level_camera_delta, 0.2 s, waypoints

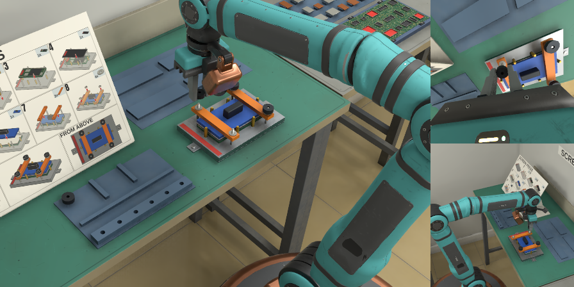R 22 895 1123, 0 100 0, 84 0 55, 23. Camera 984, 4 68 73, 100 -6 0

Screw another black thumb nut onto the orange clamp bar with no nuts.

R500508500500500500494
